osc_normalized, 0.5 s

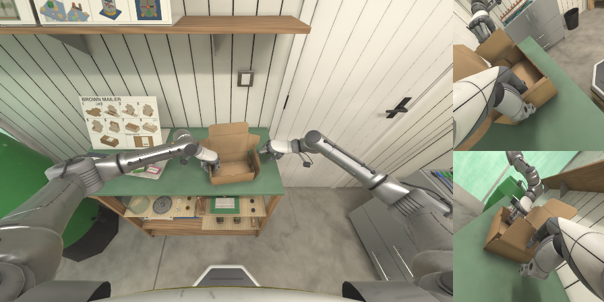R 628 -187 93, 19 40 -90, 13 90 42, 24, tips 14 23 134, 17 79 136, 7 47 80, -11 43 72. L 591 80 35, 0 6 -100, -4 100 6, 3, tips 17 -40 134, 23 -60 135, 7 -59 135, -11 -57 131. Base. Head 0 48. Camera 134 -1 696, 67 0 -74, 0 -100 0

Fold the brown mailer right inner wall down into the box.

[-0.033, 0.305, -0.047, -0.023, -0.030, 0.284, 0.53, 0.000, 0.000, 0.000, -0.006, -0.002, -0.007, 0.000, 0.000, 0.000, 0.000, 0.000, 0.000, 0.000, 0.000, 0.000, 0.000, 0.000, 0.000, 1.00, 0.000, 0.000, 0.000, 0.005, -0.008, -0.001, 0.000, 0.000, 0.000, 0.000, 0.000, 0.000, 0.000, 0.000, 0.000, 0.000, 0.000]
